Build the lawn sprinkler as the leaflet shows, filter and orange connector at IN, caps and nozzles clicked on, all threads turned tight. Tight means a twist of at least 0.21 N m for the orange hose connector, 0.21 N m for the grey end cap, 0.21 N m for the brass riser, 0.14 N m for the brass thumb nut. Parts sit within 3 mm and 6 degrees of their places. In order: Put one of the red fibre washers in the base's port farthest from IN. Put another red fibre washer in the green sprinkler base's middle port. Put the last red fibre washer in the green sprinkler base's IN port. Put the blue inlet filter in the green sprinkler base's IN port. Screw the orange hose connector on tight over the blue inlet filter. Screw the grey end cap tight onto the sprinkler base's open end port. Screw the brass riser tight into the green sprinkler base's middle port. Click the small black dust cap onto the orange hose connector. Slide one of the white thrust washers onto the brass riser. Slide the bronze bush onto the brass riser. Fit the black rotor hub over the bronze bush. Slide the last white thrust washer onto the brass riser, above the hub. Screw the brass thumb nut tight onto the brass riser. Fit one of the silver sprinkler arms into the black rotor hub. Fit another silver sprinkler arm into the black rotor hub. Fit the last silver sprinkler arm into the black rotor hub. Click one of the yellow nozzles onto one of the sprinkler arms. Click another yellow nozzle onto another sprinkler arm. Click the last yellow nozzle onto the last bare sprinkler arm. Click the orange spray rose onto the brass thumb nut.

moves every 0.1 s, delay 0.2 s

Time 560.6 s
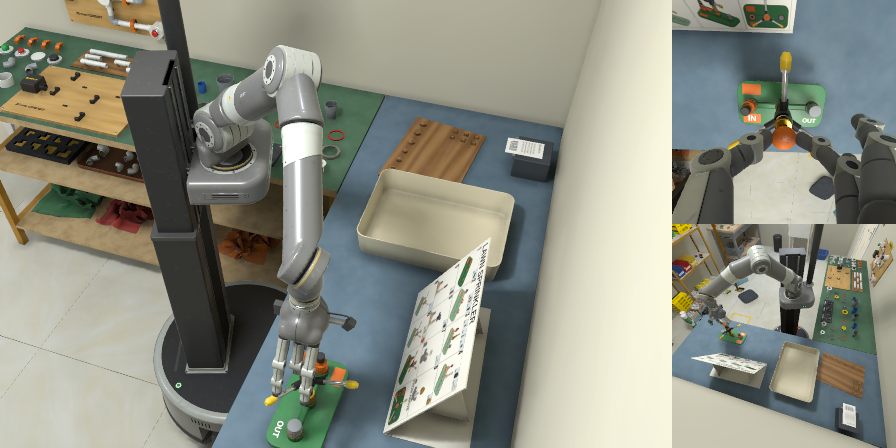C545 R486805454498600496469496405028t500473676i530596676m500525678r470594676e481690544

R500508500
R500506501
R500503500
R500501500
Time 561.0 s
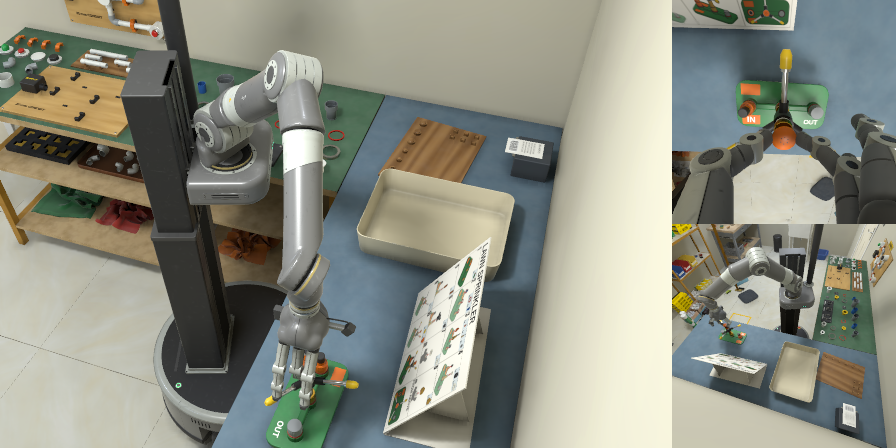C545 R486809454498600497469497405028t500473676i530596676m500525678r470594676e482692542

hold
hold
Rt500507498i500499500m500489497
Rt500502499m500496499
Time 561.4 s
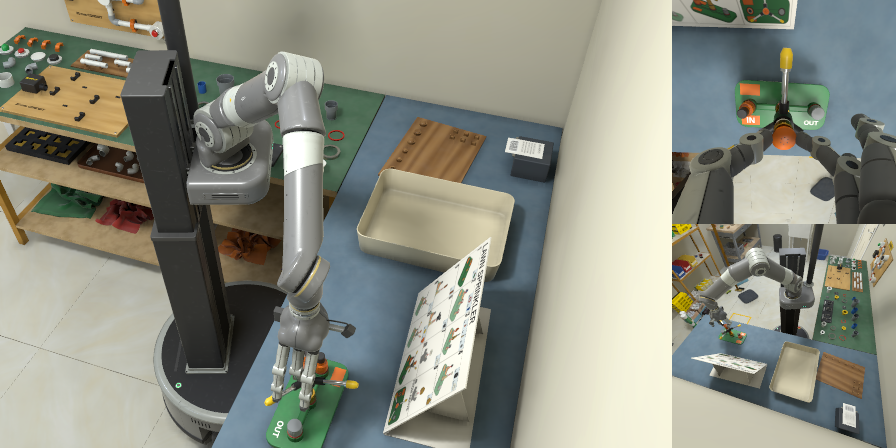C545 R486810454498600497469497405028t500473676i530596676m500525678r470594676e482693542

Rt500499500i500501500m500501500
Rt500498500i500501500m500502500
Rt500497500m500502500
Rt500498500
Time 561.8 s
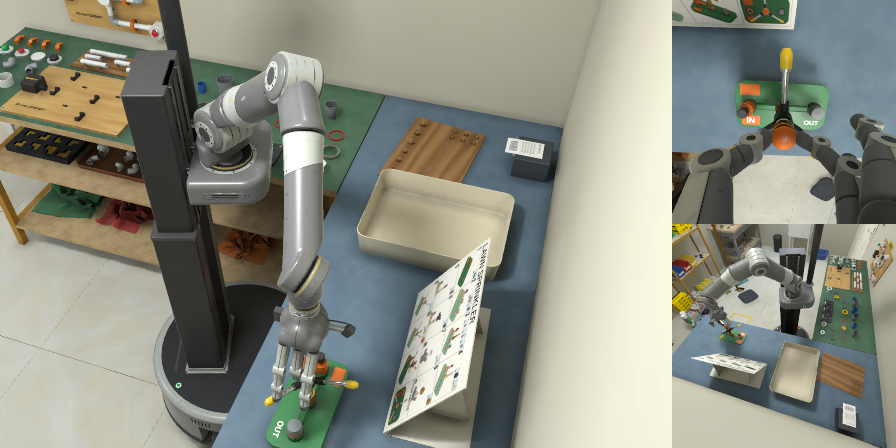C545 R486810454498600497469497405031t500472676i530596676m500526678r470594676e482692542

Rm500501500
Rt500499500i500510494r500511494
R500499500t500499500i500516491m500501500r500517491
R500495500i500517490r500517491
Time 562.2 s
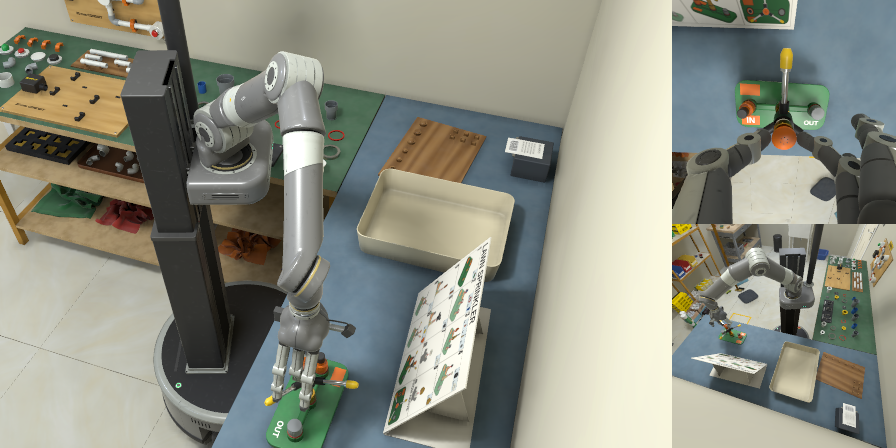C545 R486810454498600497469497405034t500470676i530596676m500528678r470595676e482693542

R499490499501500499500t500504500i500521485m500496500r500522485
R499487499502500499500t500505500
R499488498502500499500m500495500
R500493499502500499500t500505500m500495500
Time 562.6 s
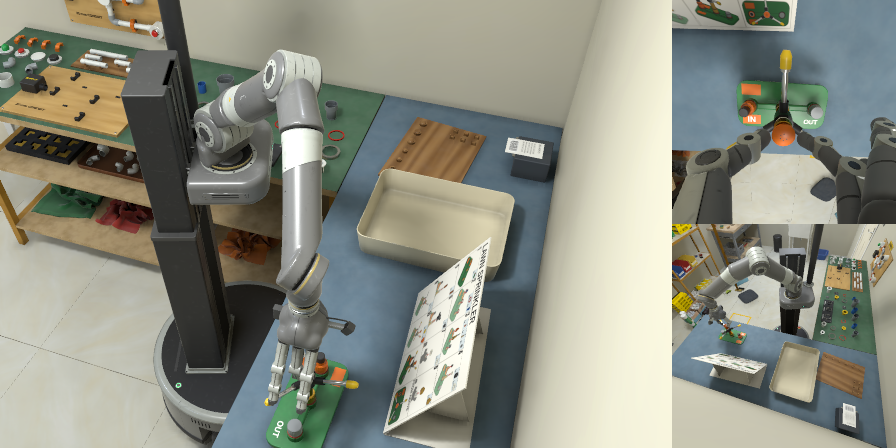C545 R486807454499600498469498405033t500471676i530618663m500527678r470618663e481692542

Rt500505500m500495500
Rm500495500
R500499500t500505500m500495500
Rt500505500m500495500
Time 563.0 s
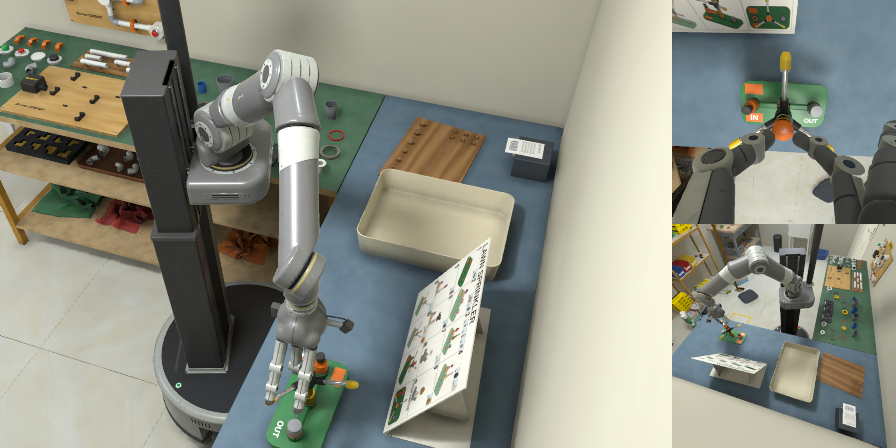C545 R486805453500600500469500405021t500476676i530624657m500521678r470624657e480691541

Rm500495500
Rt500505500m500495500
Rt500504500m500495500
Rt500504500m500495500
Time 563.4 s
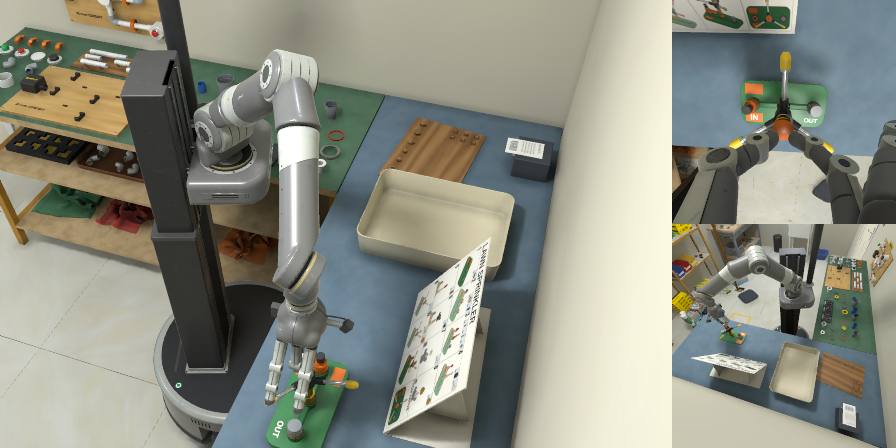C545 R486804453500600500469500405011t500481676i530624657m500515678r470624657e479691542

R500501500t500504500m500495500
R500504500t500504500m500495500
R500508500t500504500m500496500
R500509501t500504500
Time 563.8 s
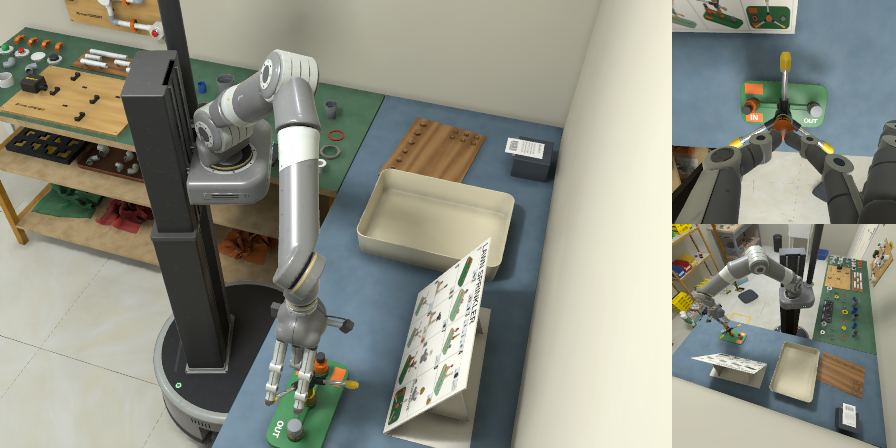C545 R486805453500600500469500405001t500486676i530624657m500510678r470624657e480691541

R501511502t500503499m500495498
R501514501t500516493i500497502m500476488r500497502
R501516501t500527485i500494505m500460474r500494505
R501517501t500533480i500492507m500452465r500493506
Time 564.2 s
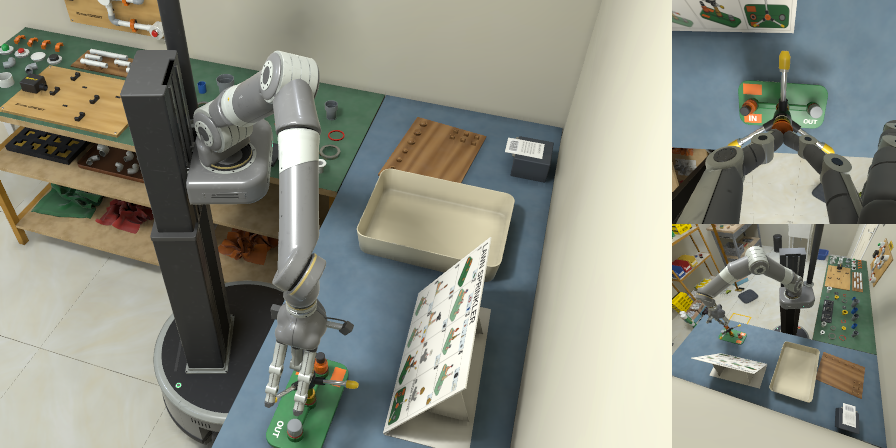C545 R486806453500600499469500405000t500487676i530624657m500508677r470624657e480692541

Ri500492506r500492506
Ri500492506m500455467r500492506
Ri500492506r500492506
R500514499i500492505r500492505
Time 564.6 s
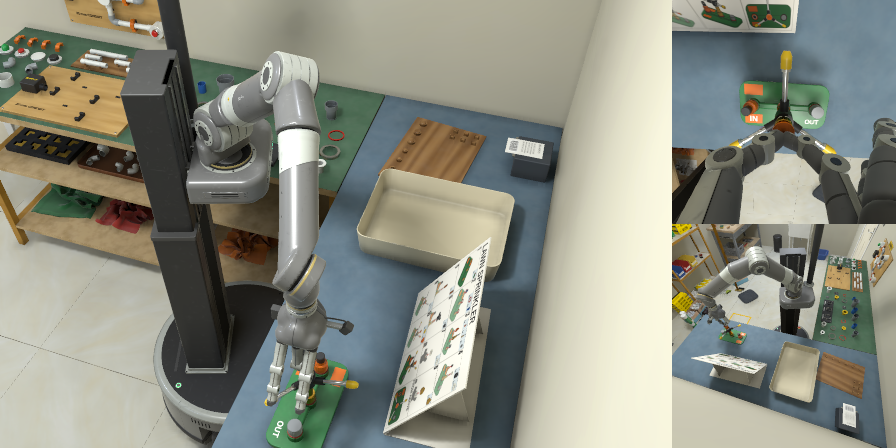C545 R486806454501600500469500405000t500489674i530615665m500505676r470616664e480692540

R500509499i500492505r500492505
R500502499t500530482i500495503m500456468r500493504
R500487499t500519489i500503498m500470481r500502499
R500470501t500497498i500513491m500500496r500513491
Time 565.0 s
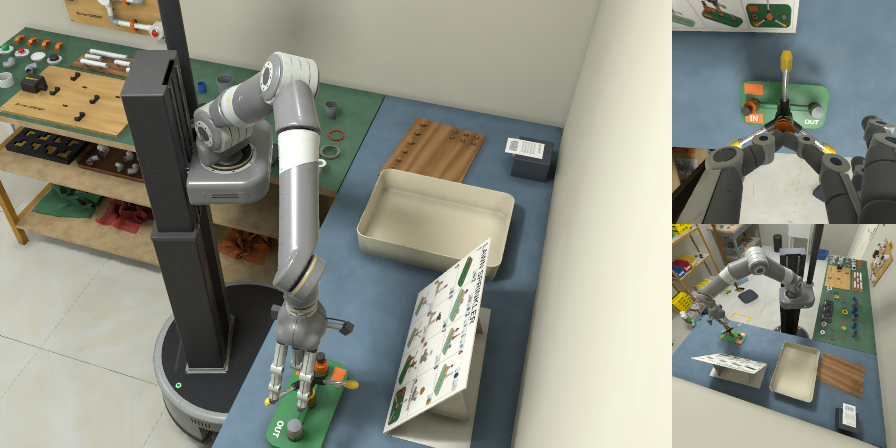C545 R486806454500600501469501405000t500489674i530606671m500505676r470606671e480692540

R496460511t500480501i500518486m500522502r500516489
R492461520t500479502i500514489m500525503r500514489
R492470519t500482502i500509492r500509492
R495479514m500511501
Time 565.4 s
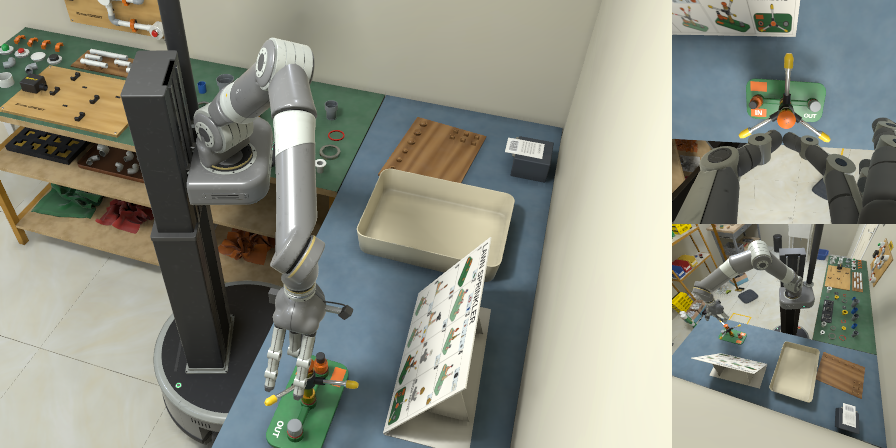C545 R485794456500600500469500405009t500481674i530619662m500514676r470618663e477687545

R497489507r500503497
Rr500503497
Rr500503497
R500501500r500506495
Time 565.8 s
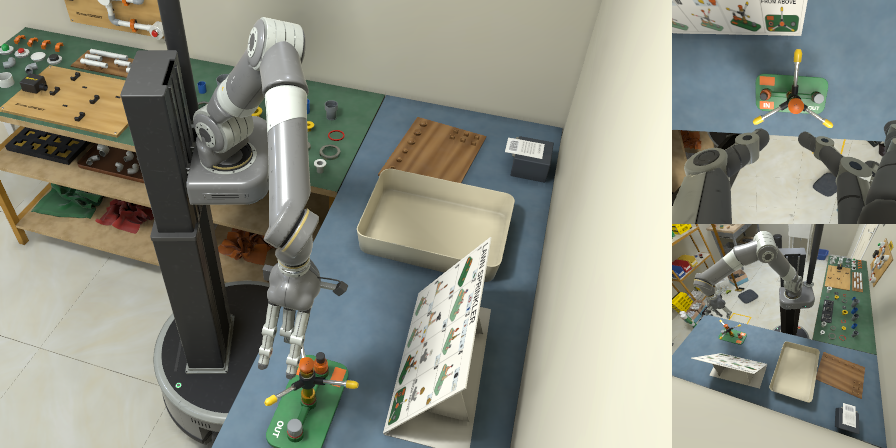C545 R483786462500600500469500405039t500468676i530624657m500530678r470619662e473680553

hold
hold
hold
R499500500
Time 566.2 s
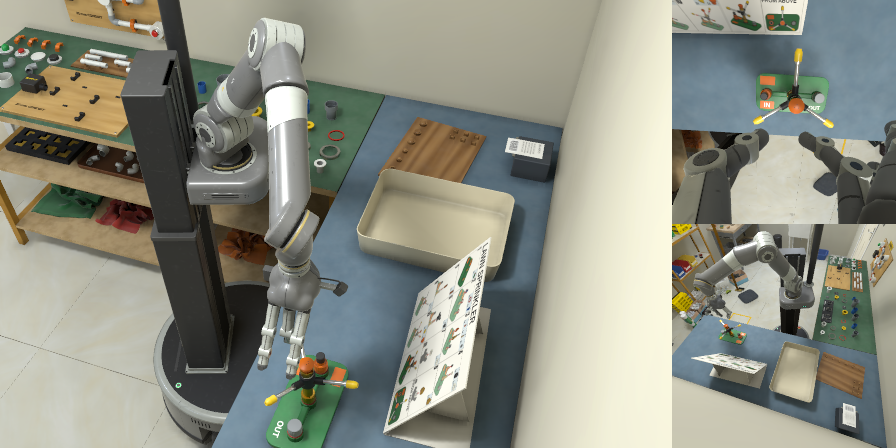C545 R483786462500600500469500405039t500467676i530625656m500530678r470623659e473680553

hold
hold
hold
hold
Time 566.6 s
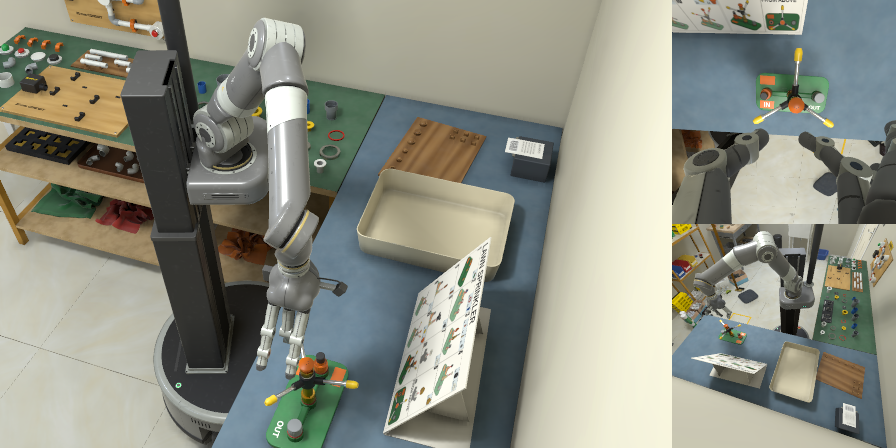C545 R483786462500600500469500405039t500467676i530625656m500530678r470624657e473680553

hold
hold
hold
hold
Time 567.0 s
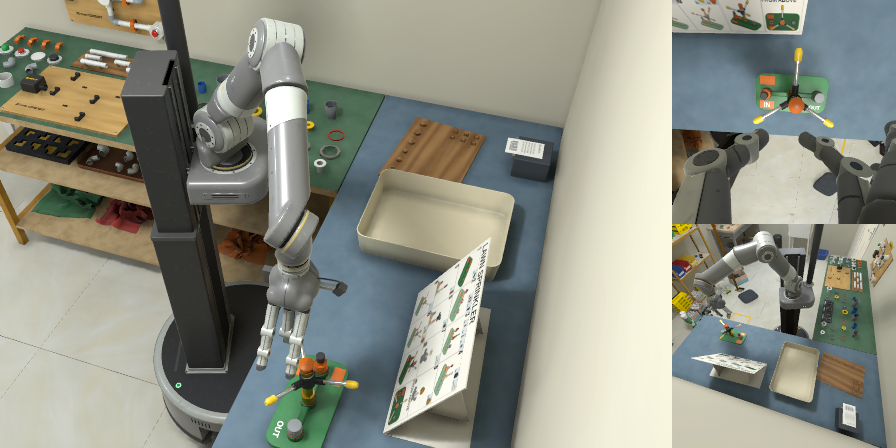C545 R483786462500600500469500405039t500467676i530625656m500530678r470624657e473680553

hold
hold
hold
hold
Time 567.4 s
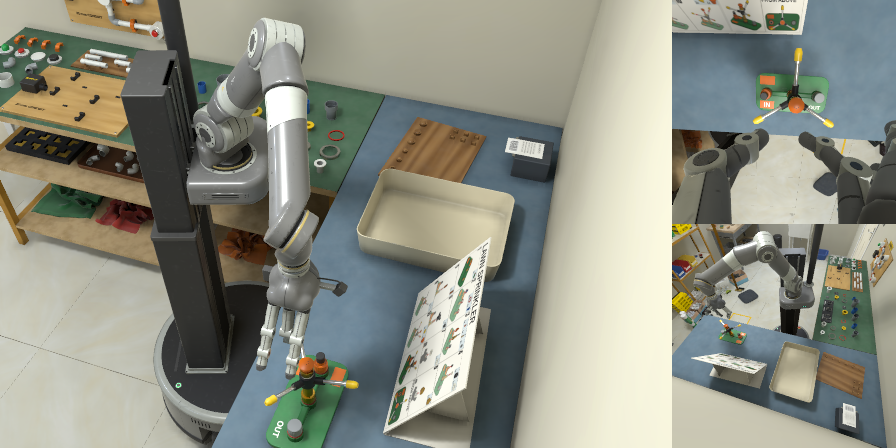C545 R483786462500600500469500405039t500467676i530625656m500530678r470624657e473680553

done
